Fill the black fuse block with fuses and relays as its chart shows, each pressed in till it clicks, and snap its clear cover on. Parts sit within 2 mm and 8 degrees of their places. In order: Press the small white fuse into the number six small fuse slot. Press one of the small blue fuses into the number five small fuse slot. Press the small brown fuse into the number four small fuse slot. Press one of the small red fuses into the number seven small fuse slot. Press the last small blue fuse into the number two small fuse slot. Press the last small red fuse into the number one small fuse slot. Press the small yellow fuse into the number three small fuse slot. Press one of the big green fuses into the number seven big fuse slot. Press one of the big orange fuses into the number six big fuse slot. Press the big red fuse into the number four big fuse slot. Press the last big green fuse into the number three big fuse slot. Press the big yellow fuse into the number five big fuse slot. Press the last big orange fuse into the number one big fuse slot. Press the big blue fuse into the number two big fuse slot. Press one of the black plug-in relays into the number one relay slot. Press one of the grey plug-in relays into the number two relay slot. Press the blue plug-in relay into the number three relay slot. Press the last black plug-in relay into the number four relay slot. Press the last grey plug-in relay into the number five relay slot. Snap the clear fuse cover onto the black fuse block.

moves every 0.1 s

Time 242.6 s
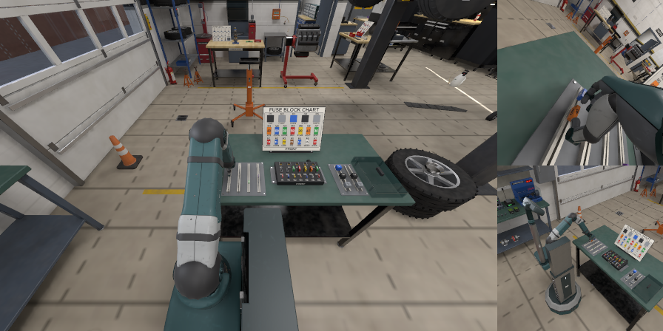C546 R474695424500600500503500600022t517522607i517572608m507544574e475569346 E410547

R500502500
hold
hold
Rt501505500i501494500
hold
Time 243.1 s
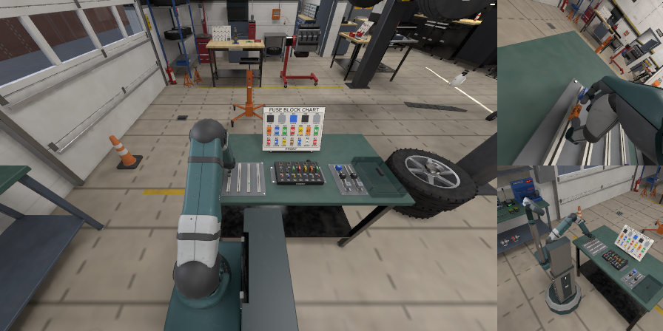C546 R474695424500600500503500600018t517524607i517569608m507544574e475570346 E410547

Ri500494500
Ri500495500
Ri500497500
Rt499499499i500498499
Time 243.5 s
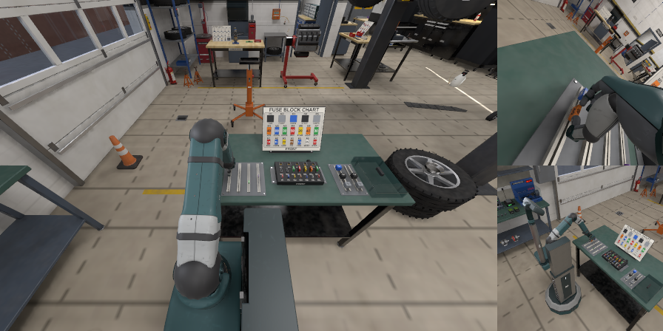C546 R474695424500600500503500600014t517525607i517565609m507544574e475570346 E410547

Rt500502498i501496497m500500498
Rm500500497
R500498500t500505498i501494498m500500497
R500489500t500506498i501493498m500500497
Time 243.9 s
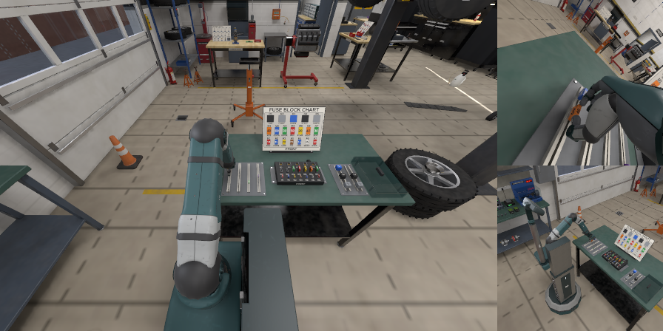C546 R474695424500600500503500600014t518526607i517565608m507544571e475569346 E410547

R500479500m500500497
R499467498m500500497
R498460497
R497464496m500500497
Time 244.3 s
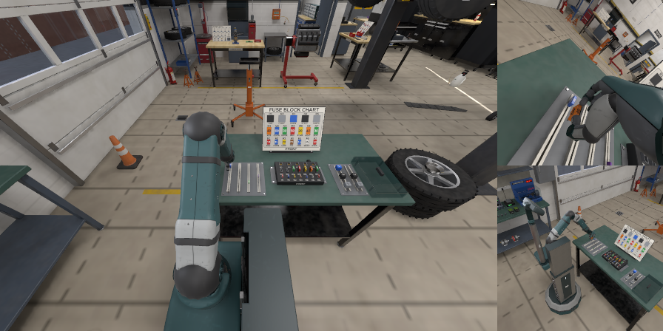C546 R473680424500600500503500600014t518526607i517565608m507544567e475561340 E410547

R496473496500499500500
R497485498m500500497
hold
R500501500499500500500
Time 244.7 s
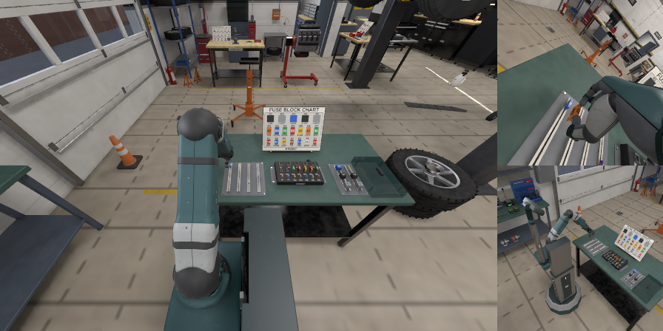C546 R472675423500600500502500600014t518526607i517566609m507544564e474556335 E410547

R500501500m500501498
hold
hold
B494500500
B484500500
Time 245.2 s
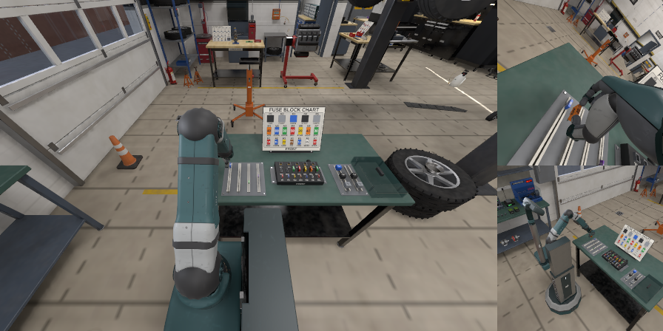C546 R472675423500600500502500600014t518526607i517566609m507545562e475556336 E410547

B472500500
B461500500
B452500500
B445500500
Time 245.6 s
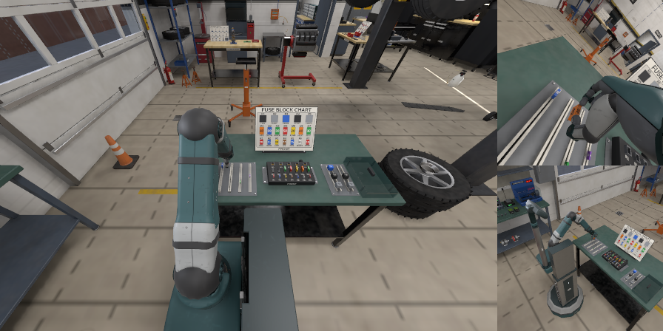C546 R472675423500600500502500600014t518526607i517566609m507545562e474556336 E410547

B439500500
B435500499
B433500499
B433500500
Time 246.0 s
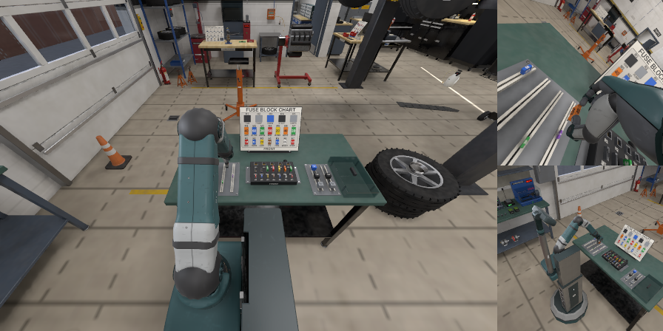C546 R472675423500600500502500600014t518526607i517566609m507545562e474556336 E410547

B436500500
B441500500
B447500500
B455500500
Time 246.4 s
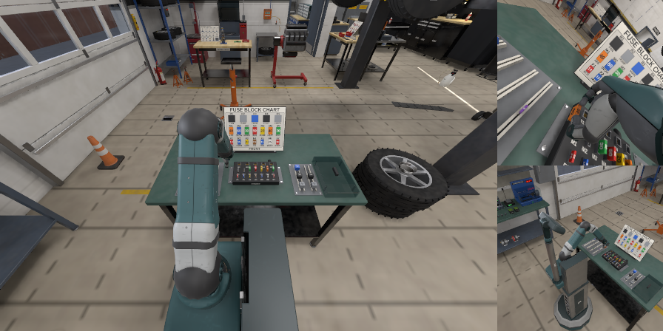C546 R472675423500600500502500600014t518526607i517566609m507545562e474556336 E410547

B465500500
B477500500
B488500500
hold
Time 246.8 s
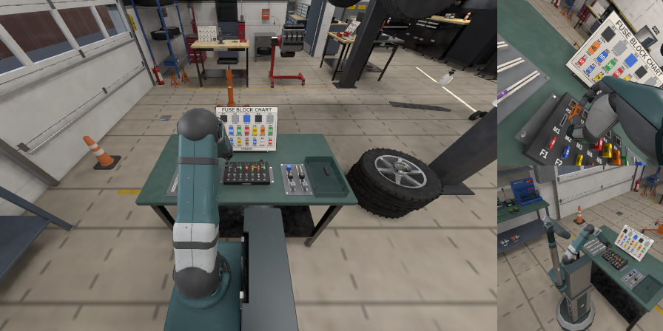C546 R472675423500600500502500600014t518526607i517566609m507545562e473556336 E410547

hold
hold
hold
R501501500
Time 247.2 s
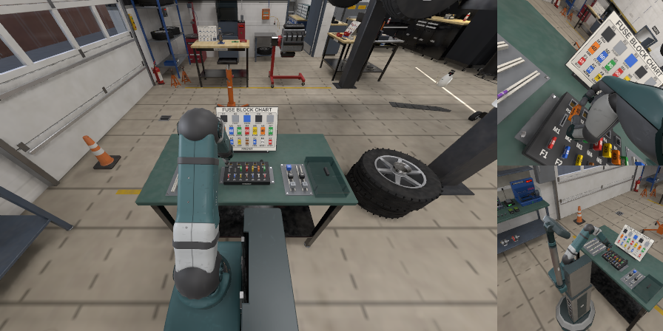C546 R472675423500600500502500600014t518526607i517566609m507545562e474556336 E410547

R502508500
R504515501500501500500
R503517501
R501515500
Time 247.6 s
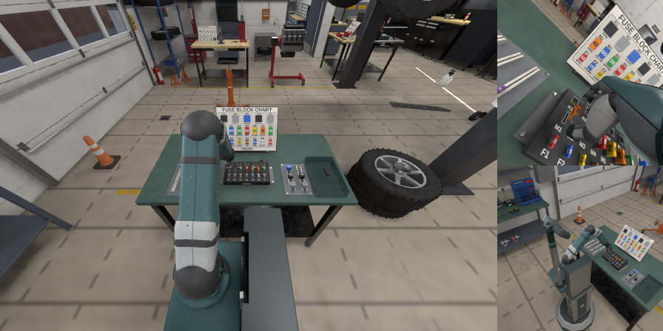C546 R473680423500600500503500600014t518526607i517566609m507545562e474559338 E410547

R500510500
R500506500
R500503500
hold
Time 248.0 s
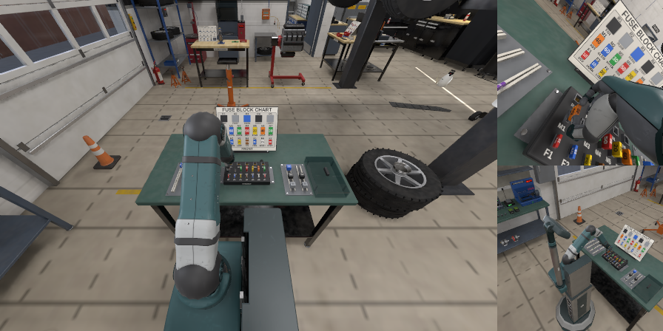C546 R473683423500600500503500600014t518526607i517566609m507545562e475561340 E410547

hold
R501501499t500507496i502490495m500500501
Rt501517492i504482490m500500502
R501502499t502526486i506474482
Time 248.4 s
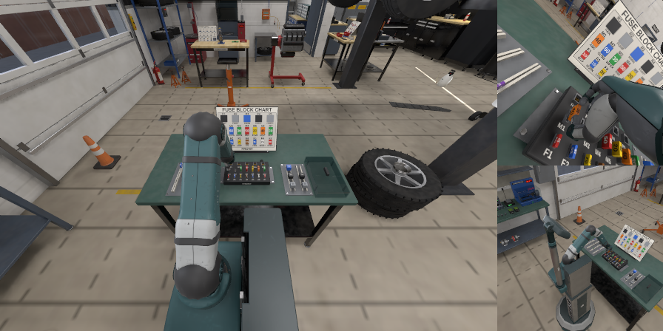C546 R474684423500600500503500600014t518526607i520565608m507545563e475561340 E410547

R501503499t502528484i503473481
R500506499500500500500t503529484i502472481m500500499
R500508499t503529482
R500510499
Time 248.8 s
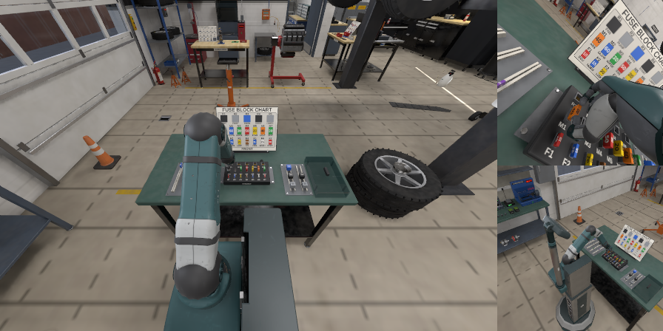C546 R474685423500600500503500600014t517526608i518565608m507545563e475562341 E410547

R500511499
R500513499
R500515499
R500514499
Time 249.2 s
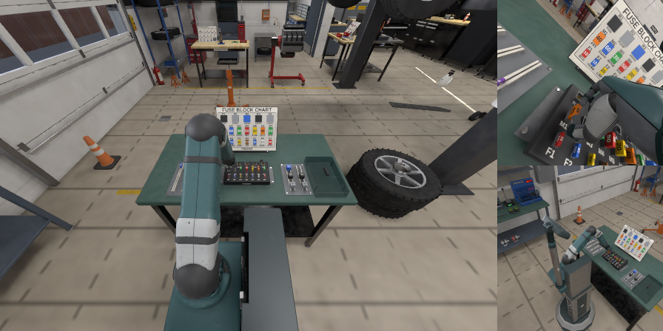C546 R474686423500600501504499600013t517527607i517566608m507545563e475563342 E410547

hold
Rt503528485
hold
R499510499t503522490i505476487
R499506499t501508497i502491497
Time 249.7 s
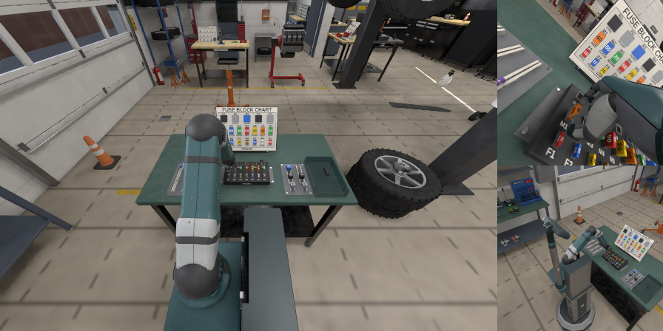C546 R474686423500600501504499600014t517527607i517567608m507545563e475563342 E410547

R500501499t500499500i500501500
R500500499t500497500i500503500
R499498500t499494501i499506500
R499491503t499495500i499506500m500499505
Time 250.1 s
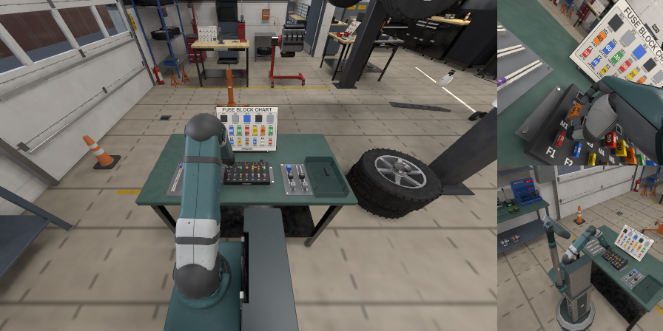C546 R474686423500600500503500600020t517523607i517571608m507545563e475563341 E410547

R500485509m500498507
R500488521i500501499m500499507
R499494533m500500506
R499498534i500499500
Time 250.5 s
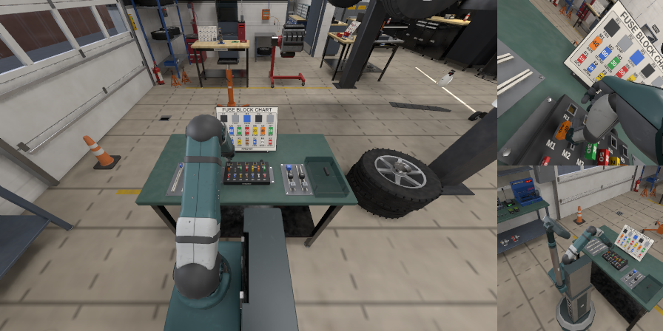C546 R473682433500600500503500600021t516522606i517573607m507543572e475564343 E410547

R499499526m500500503
R500499513
hold
hold
R500500500
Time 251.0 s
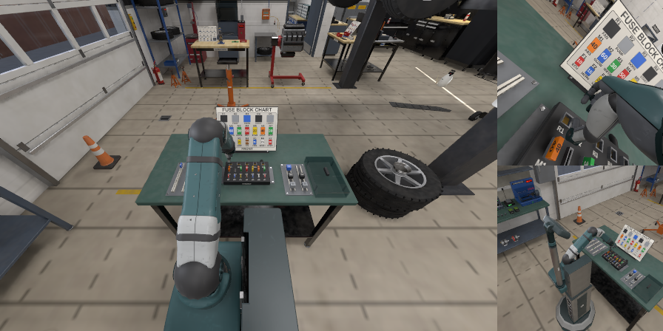C546 R473681438500600500503500600021t516521606i517572608m507543574e475568345 E410547

hold
B506500500
B516500500
B528500500
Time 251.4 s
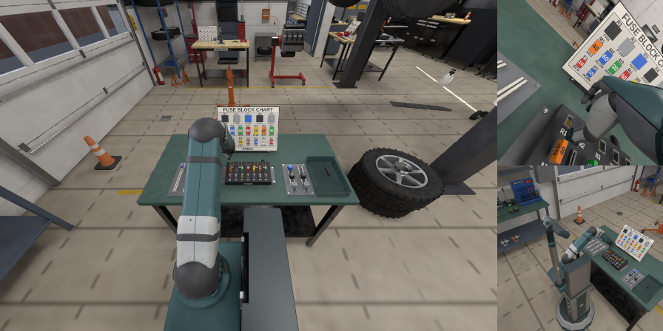C546 R473681438500600500503500600021t516521606i517572608m507543574e475568345 E410547

B539500500
B548500500
B556500500
B561500500
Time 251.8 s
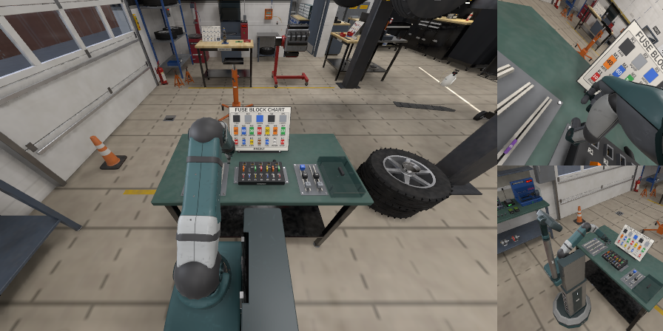C546 R473681438500600500503500600021t516521606i517572608m507543574e478568345 E410547

R499500500 B565500500
B567500501
B567500501
B564500500
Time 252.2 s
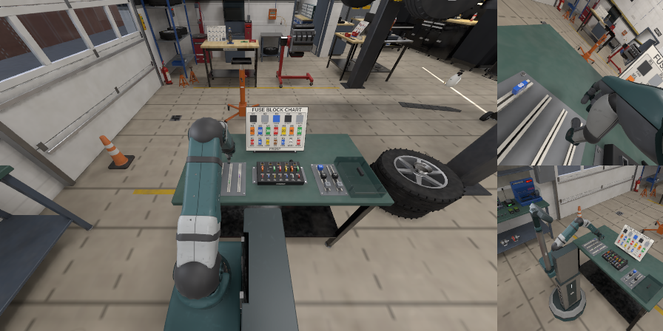C546 R473681438500600500503500600021t516521606i517572608m507543574e478568345 E410547

B559500500
B553500500
B545500500
B535500500
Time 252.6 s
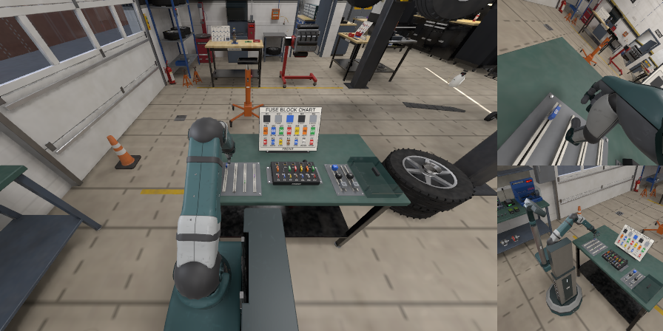C546 R474681438500600500503500600021t516521606i517572608m507543574e477568345 E410547

B523500500
B512500500
hold
hold
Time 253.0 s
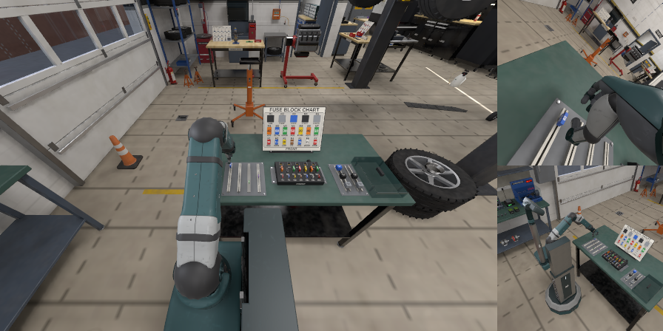C546 R474681438500600500503500600021t516521606i517572608m507543574e475568345 E410547

hold
hold
R500502500
R500510500
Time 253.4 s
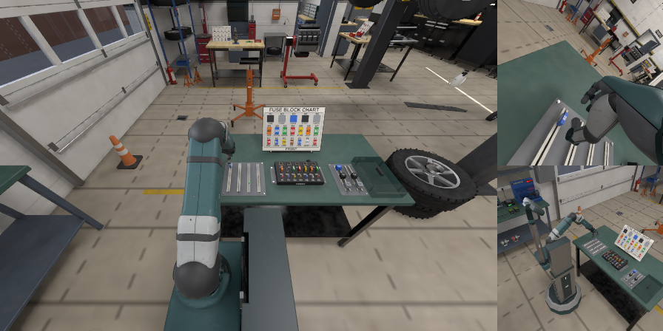C546 R474682438500600500503500600021t516521606i517572608m507543574e475568345 E410547

R500519500
R500526500
R500527500
R500522500
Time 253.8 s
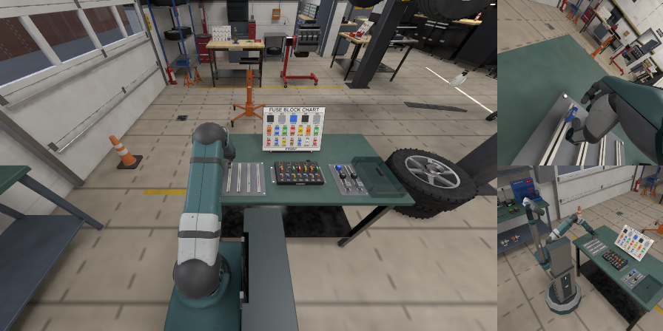C546 R473693438500600500503500600021t516521606i517572608m507543574e475574349 E410547

R500514500
R500507500
hold
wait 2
Rt501505500i501495500
